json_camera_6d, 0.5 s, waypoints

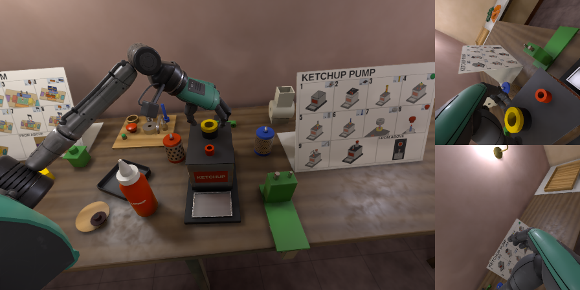R 383 -173 59, -57 -23 79, 82 -21 53, 96, tips 15 -12 123, 21 106 124, 4 106 125, -13 107 122, -28 104 102. L -27 -62 537, 5 46 89, -100 1 5, 59, tips 15 -10 125, 24 -83 126, 6 -84 126, -10 -40 66, -21 -39 60. Base. Head 22 39. Camera 518, -4 -71 -70
{"right": {"position": [0.383, -0.173, 0.059], "rotation": [-0.046, -0.950, -0.308, 0.818, -0.213, 0.534], "gripper": 0.096, "thumb": [0.015, -0.012, 0.123], "index": [0.021, 0.106, 0.124], "middle": [0.004, 0.106, 0.125], "ring": [-0.013, 0.107, 0.122], "little": [-0.028, 0.104, 0.102]}, "left": {"position": [-0.027, -0.062, 0.537], "rotation": [-0.010, 0.888, -0.460, -0.999, 0.013, 0.047], "gripper": 0.059, "thumb": [0.015, -0.010, 0.125], "index": [0.024, -0.083, 0.126], "middle": [0.006, -0.084, 0.126], "ring": [-0.010, -0.040, 0.066], "little": [-0.021, -0.039, 0.060]}, "base": [0.000, 0.000, 0.000], "head": [0.386, 0.682]}

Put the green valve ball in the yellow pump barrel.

{"right": {"position": [0.383, -0.173, 0.058], "rotation": [-0.046, -0.950, -0.309, 0.818, -0.213, 0.534], "gripper": 0.096, "thumb": [0.015, -0.012, 0.123], "index": [0.021, 0.106, 0.124], "middle": [0.004, 0.106, 0.125], "ring": [-0.013, 0.107, 0.122], "little": [-0.028, 0.104, 0.102]}, "left": {"position": [-0.115, -0.079, 0.553], "rotation": [-0.012, 0.898, -0.439, -0.998, 0.019, 0.066], "gripper": 0.043, "thumb": [0.015, -0.019, 0.124], "index": [0.024, -0.076, 0.126], "middle": [0.006, -0.075, 0.126], "ring": [-0.010, -0.040, 0.067], "little": [-0.021, -0.039, 0.059]}, "base": [0.000, 0.000, 0.000], "head": [0.386, 0.681]}
